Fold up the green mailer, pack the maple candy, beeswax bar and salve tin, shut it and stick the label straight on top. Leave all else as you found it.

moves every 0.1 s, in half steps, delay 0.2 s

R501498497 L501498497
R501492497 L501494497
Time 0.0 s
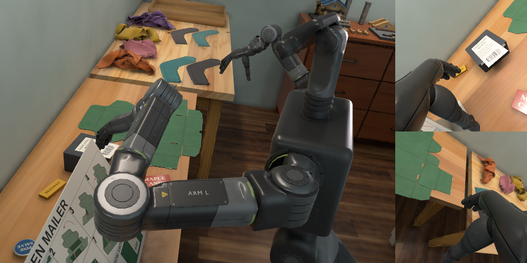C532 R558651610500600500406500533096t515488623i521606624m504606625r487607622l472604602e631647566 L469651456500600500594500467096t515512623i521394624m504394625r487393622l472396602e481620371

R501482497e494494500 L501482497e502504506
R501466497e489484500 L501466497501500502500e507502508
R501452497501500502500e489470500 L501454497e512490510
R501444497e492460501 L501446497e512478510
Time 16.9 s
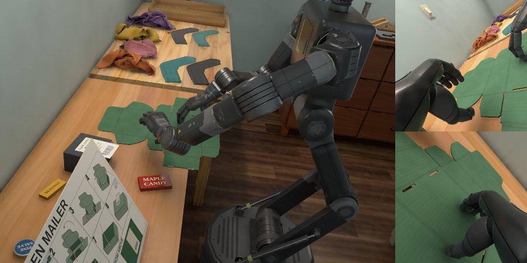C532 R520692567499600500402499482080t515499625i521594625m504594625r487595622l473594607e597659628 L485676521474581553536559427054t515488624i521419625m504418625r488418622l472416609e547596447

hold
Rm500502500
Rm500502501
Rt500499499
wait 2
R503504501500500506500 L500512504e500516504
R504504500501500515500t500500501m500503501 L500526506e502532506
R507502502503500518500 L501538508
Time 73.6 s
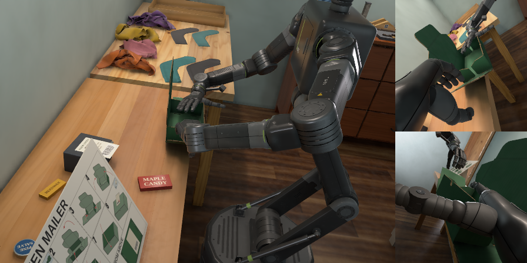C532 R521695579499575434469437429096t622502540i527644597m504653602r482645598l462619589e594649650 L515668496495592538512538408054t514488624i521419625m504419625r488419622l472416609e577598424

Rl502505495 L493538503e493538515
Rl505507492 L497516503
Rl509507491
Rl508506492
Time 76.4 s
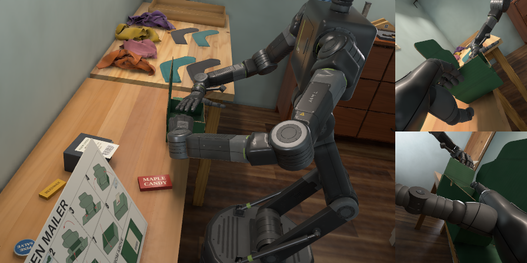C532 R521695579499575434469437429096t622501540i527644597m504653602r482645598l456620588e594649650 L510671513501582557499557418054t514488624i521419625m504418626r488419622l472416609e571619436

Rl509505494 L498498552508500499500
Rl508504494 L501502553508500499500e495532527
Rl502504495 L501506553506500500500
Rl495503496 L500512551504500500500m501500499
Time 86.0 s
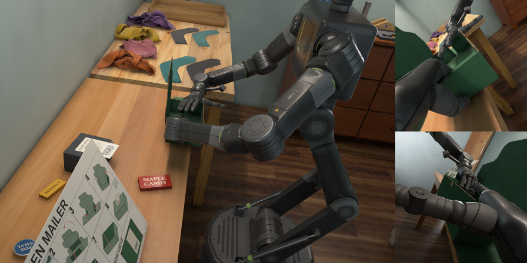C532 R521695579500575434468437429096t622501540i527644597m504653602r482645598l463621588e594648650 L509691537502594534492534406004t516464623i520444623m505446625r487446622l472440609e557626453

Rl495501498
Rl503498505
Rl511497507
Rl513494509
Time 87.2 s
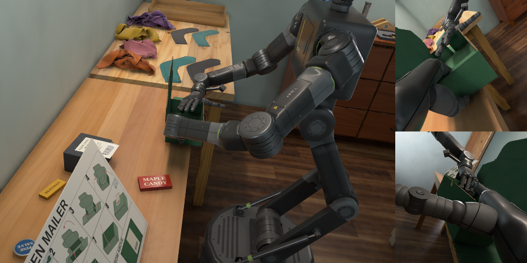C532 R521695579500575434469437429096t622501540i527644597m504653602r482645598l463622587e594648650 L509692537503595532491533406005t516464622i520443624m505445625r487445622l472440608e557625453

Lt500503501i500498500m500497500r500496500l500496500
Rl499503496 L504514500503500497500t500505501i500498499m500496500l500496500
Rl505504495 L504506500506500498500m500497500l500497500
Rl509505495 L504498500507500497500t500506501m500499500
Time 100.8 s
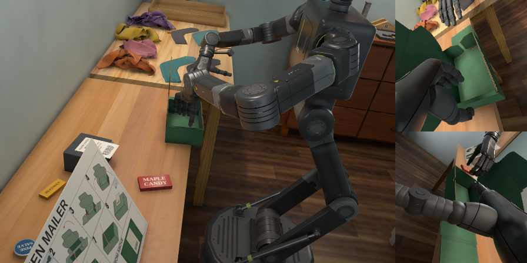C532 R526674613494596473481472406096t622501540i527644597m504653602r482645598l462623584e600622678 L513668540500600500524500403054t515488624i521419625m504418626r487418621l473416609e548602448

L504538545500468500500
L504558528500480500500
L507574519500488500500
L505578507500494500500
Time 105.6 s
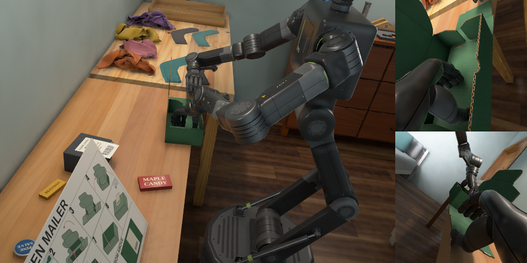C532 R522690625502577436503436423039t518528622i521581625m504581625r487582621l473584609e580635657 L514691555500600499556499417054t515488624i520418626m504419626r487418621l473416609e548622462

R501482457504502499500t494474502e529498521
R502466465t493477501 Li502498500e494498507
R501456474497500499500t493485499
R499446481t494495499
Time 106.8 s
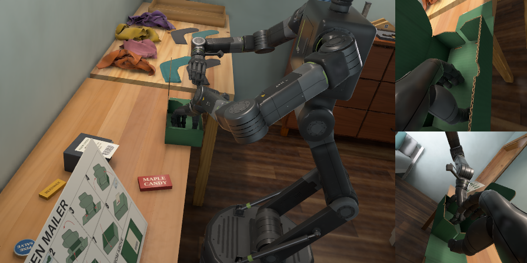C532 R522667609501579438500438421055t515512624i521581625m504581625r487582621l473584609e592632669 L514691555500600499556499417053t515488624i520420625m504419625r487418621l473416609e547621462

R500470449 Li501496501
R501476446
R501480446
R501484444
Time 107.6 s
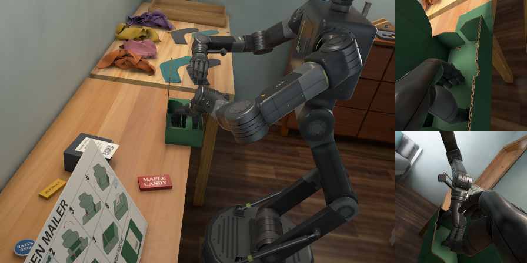C532 R523657588501579438500438421054t515512624i521581625m504581625r487582621l473584609e590632666 L514691555501600499556499417054t515488624i522419626m504418625r487418621l473416609e547621462

R495518568
R491524580502500499500e509486518
R487536580506500500500e500486513 Li499497500m500494502
R479548574511500500500e488490502
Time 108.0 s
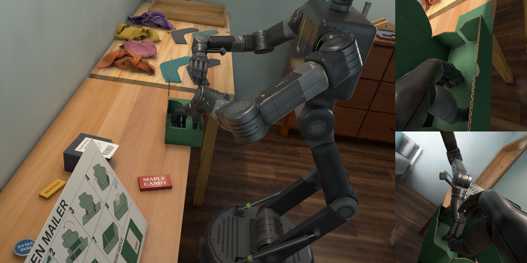C532 R523659596500579438500438421054t515512624i521581625m504581625r487582621l473584609e591632667 L514691555500600499556499417054t515488624i522419626m503419625r487418621l473416609e547621462

R474550563513500500500
R481532535
R493510511 Lm501494502
hold
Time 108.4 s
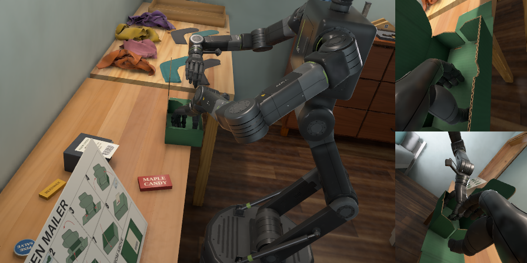C532 R519668611500582443500443418054t515512624i521581625m504581625r487582621l473584609e589630668 L514691555500600499556499417054t515488624i521419626m503419625r487418621l473416609e547621462

hold
R463508522517502500500
R429518544532506501500
R411524548540508500500
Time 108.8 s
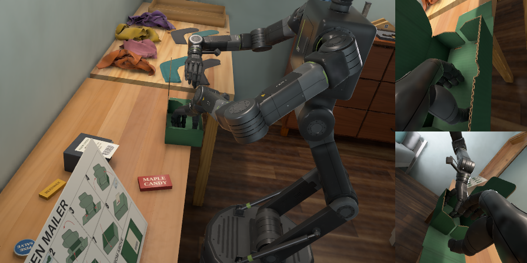C532 R519669611500583444500444417054t515512624i521581625m504581625r487582621l473584609e589630668 L514691555500600499556499417054t515488624i521418625m504419625r487418621l473416609e547621462

R417530542542506497500
R423534529544506498500
R425538517548506497500 L504516494
R428546508551504498500 L503510490m501494501
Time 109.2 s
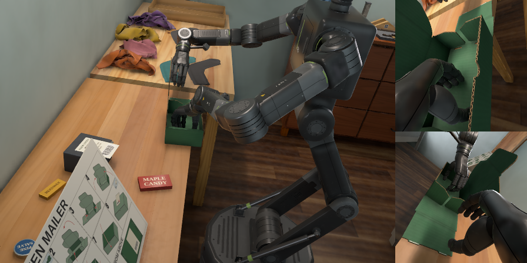C532 R504674620499594465496465406054t515512624i521581625m504581625r487582621l473584609e576625663 L514691555500600499556499417054t515488624i521418625m504419625r487418621l473416609e547621462

R434548501551502498500 L503504486
R454548498536502499500 L503498484i499499499
R478544498522502501500 L503494484
R497538499 L502494489i500502500m499499501
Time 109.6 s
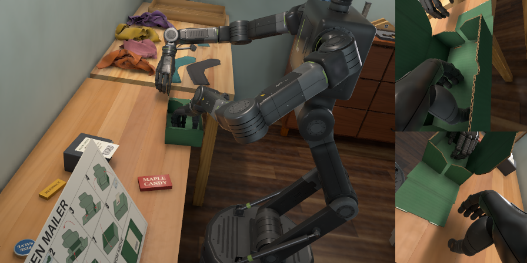C532 R488684624501600501493502400054t515512624i521581625m504581625r487582621l473584609e561620652 L514691554501600499556498417057t515488624i521416626m505415625r487418621l473416609e547621462

R508528499 Lm499501500
R515516501 L502496499m499503500
R520504501e511506519 Li501501500m499505499
R523502500e518504525 L502498499500502500500
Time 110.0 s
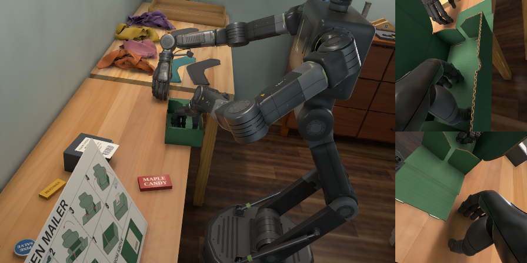C532 R487692624501600507492507401054t515512624i521581625m504581625r487582621l473584609e558621647 L514691552502600497556497417057t515488624i521418625m505414626r487418621l473416609e547620460

R523502500 L502498499i500501500
R523502500
R525502499
R525502499
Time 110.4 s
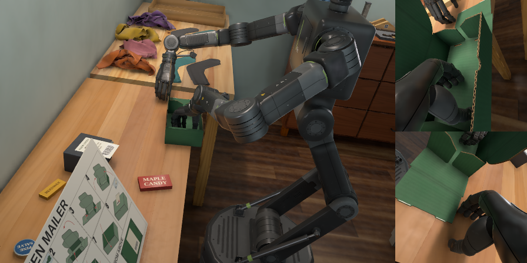C532 R490692624500600507492507401054t515512624i521581625m504581625r487582621l473584609e562622651 L514690552502600497555496417055t515488624i521419625m504418625r487418621l473416609e547619460

R523502500
Rm500501500
hold
hold
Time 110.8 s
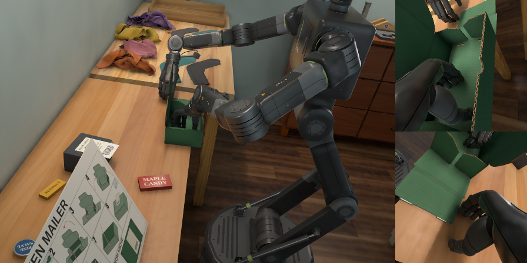C532 R494692625500600507492507401054t515512624i521581625m504581625r487582621l473584609e566623655 L514690552502600497555496417054t515488624i521419625m504418625r487418621l473416609e547619460

R500492500497502499500i500500501 L501504497500502500500
R496480500494504500500 L503510497500504500500
R491472499490506502500 L505514496500506500500
R497470497490508502500 L507516495498508501500
R533466490490506502500i500500499 L509516495
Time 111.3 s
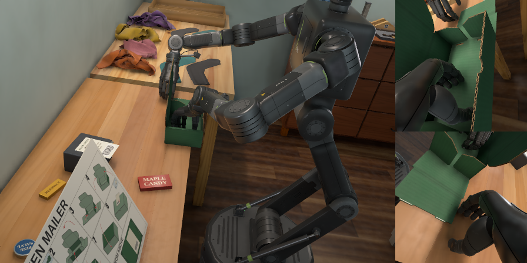C532 R494690625501600505491505401055t515512624i521582626m504582625r487582621l473584609e566623656 L514691552502600497554497416054t515488624i521419625m504419625r487418621l473416609e547619460

R573458479492504501500 L509516495
R600454476492504501500e590492580 L509516495497500497500m501499500
R611456476487504500500e594486576 Li501499501m501499501
R608464481481504501500e595484565
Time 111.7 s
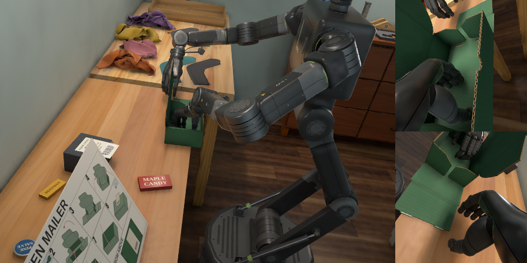C532 R499684622500600498487498401054t515512624i521581625m504582625r487582621l473584609e573623663 L514691552500600498551498414054t515488624i520419625m503419625r487418621l473416609e547619460

R593474487477502502500 Li502499501
R573482494475500503500
R546492502474496503500
R525504514471490502500
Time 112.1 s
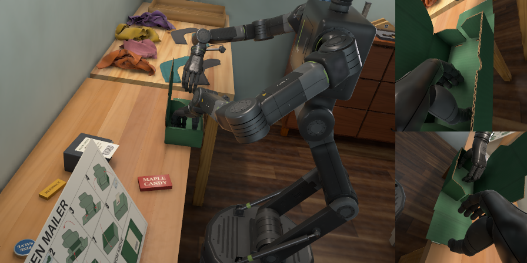C532 R518677619498599490485489402055t515512624i521581625m504582625r487582621l473584609e592620676 L514691552500600499551499414054t515488624i520419625m504419625r487418621l473416609e548619460

R511532530468474501500 Li502499500
R506556540462464501500
R504566533458474501500
R500566517457490499500
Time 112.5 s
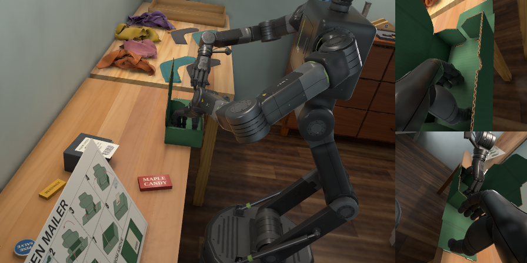C532 R527677621498595469493469405055t515512624i521581625m504582625r487582621l473584609e598622677 L514691552500600499551499414054t515488624i521419626m504419625r487418621l473416609e548619460

R499560503461500498500
R498548490468504499500
R497526474482510498500
R496510461496512500500
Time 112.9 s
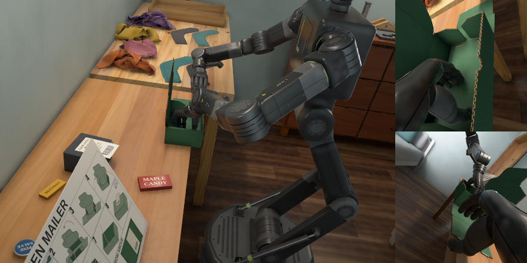C532 R527690624502582442503442418055t515512624i521581625m504582625r487582621l473584609e590633666 L514691552500600499551499414054t515488624i521419625m504419625r487418621l473416609e548619460

R495498457500510500500
R497490465502508499500e519500510 Lm500498501
R497470475504504500500e519486523
R500450487506502500500 Lm499499501
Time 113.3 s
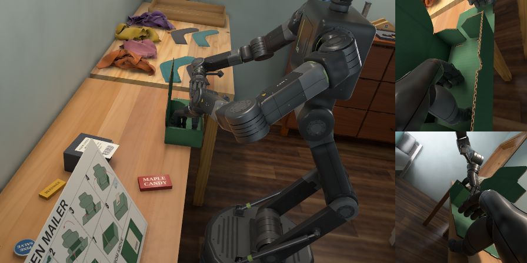C532 R526693618498577436497436423055t515512624i521581625m504582625r487582621l473584609e591638662 L514691552500600499551499414054t515488624i521419625m504419625r487418621l473416609e548619460

R500438489504500500500
R500440489t500501500
R499442485 Li501499501
R500444483
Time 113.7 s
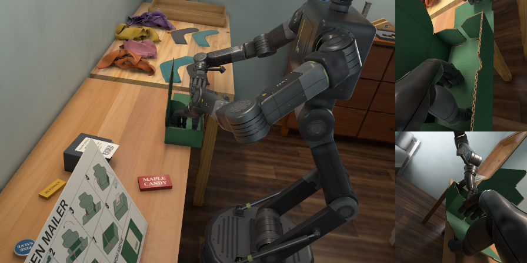C532 R526685614497579438496438421055t515512624i521581625m504582625r487582621l473584609e595634667 L514691552500600499551499414054t515488624i521419625m504419625r487418621l473416609e548619460

R500446477 Lm500498501
R498448473 Lm500498501
R498450467t500502500e499484513
R499452462
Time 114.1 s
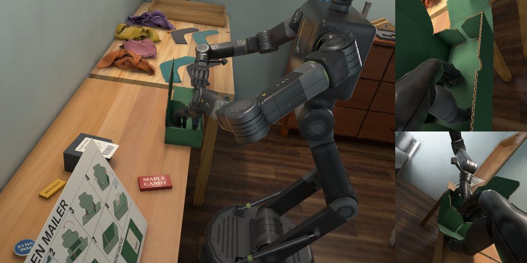C532 R526674611497579439496439421055t515511624i521581625m504582625r487582621l473584609e597631671 L514691552500600499551499414054t515488624i521419626m504419625r487418621l473416609e548619460

R500456460
R498460456
R497466452t501503500 Lm501498501
R498470448
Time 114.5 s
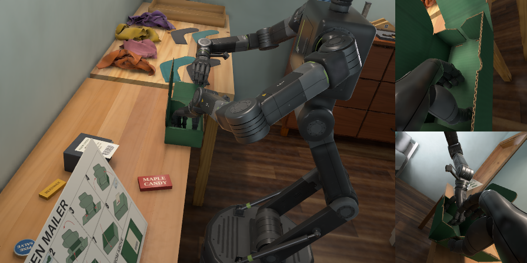C532 R526665604497579439496438421055t515511624i521581625m504582625r487582621l473584609e597629673 L514691552500600499551499414054t515488624i521419626m504419625r487418621l473416609e548619460

R499476447
R499480447 Li500499500
R499486445
R499488447t500502500e482504487
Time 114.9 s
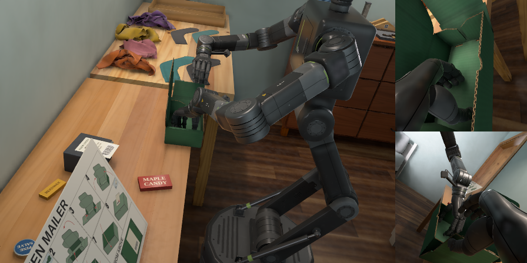C532 R525659594497579438496438421055t515512624i521581625m504582625r487582621l473584609e594629672 L514691552500600499551499414054t515488624i522419626m504419625r487418621l473416609e548619460

R500494466
R500498494
R500506534
R499514566
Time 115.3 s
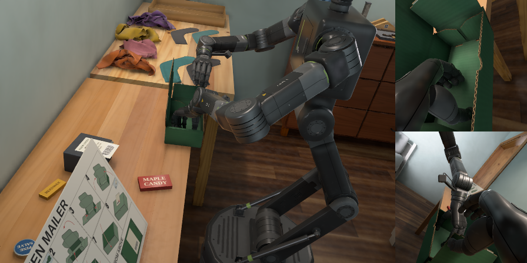C532 R525657584497579438496438421054t515513624i521581625m504582625r487582621l473584609e591630669 L514691552500600499551499414054t515488624i522418626m504419625r487418621l473416609e548619460

R498524582502500499500
R494534581504500500500t499500500 Li499500500
R485546574510500498500
R480552565513500500500t499499500e487494500
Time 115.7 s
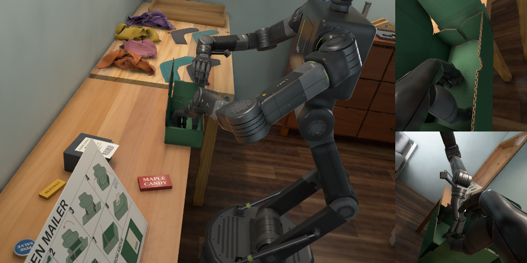C532 R525659593497579438496438421053t515514624i521581625m504582625r487582621l473584609e595629672 L514691552500600499551499414054t515488624i521418625m504419625r487418621l473416609e548619460

R485536540510500498500t500499500
R493512515
hold
hold
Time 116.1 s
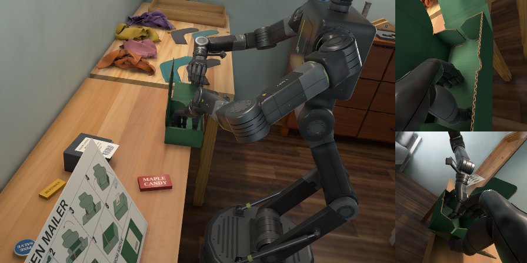C532 R522669608497582444495443418054t515513624i521581625m504582625r487582621l473584609e594628672 L514691552500600499551499414054t515488624i521419625m504419625r487418621l473416609e548619460

hold
hold
R499498498
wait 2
R487476528521504499500
R476456560540510498500
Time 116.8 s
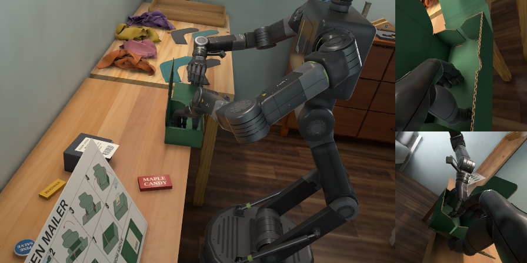C532 R522669608497583444495444417054t515513624i521581625m504582625r487582621l473584609e594628672 L514691552500600499551499414054t515488624i521419625m504419625r487418621l473416609e548619460

R469464582535514497500
R474498580516514498500
R480534565499512498500 Lm501498501
R484556542490508502500
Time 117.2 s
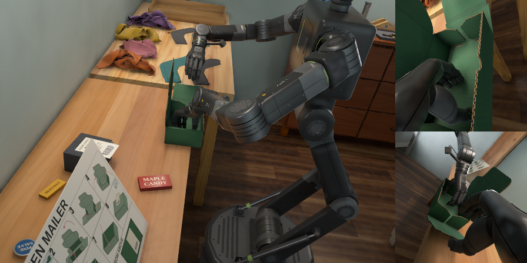C532 R518663618496592461490460409054t515513624i521581625m504582625r487582621l473584609e593620677 L514691552500600499551499414054t515488624i521419625m504419625r487418621l473416609e547619460

R485566518488502502500 Li501500500
R488558502490498502500e479528472
R491532486492496501500e479518478
R492504473492496501500e484510485
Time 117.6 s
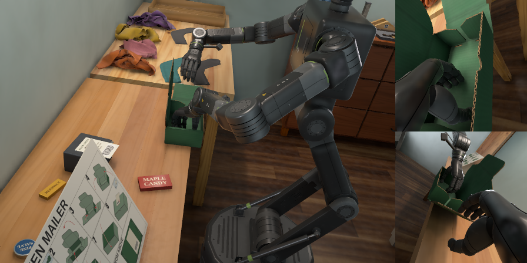C532 R514673628493590457485457411054t515513624i521581625m504582625r487582621l473584609e592624674 L514691552500600499551499414054t515488624i521419625m504419625r487418621l473416609e548619460

R494484466488492502500e482510485
R492478462486488503500 Li500500501
R490480457488484502500
R491480452490484502500 Lm500497502
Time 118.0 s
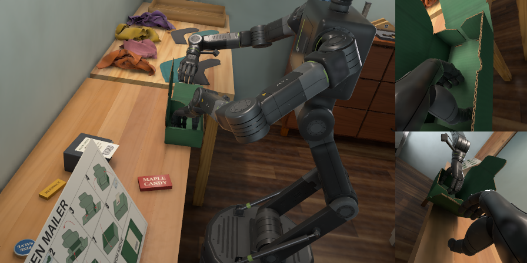C532 R513675624494587450488450414053t515513624i521581625m504580625r487582621l473584609e588627670 L514691552500600499551499414054t515488624i521419625m504419625r487418621l473416609e548619460

R491484448494488500500
R492488445497490499500
R494490443497492499500m500499501 Lm500497501
R494486445496494500500
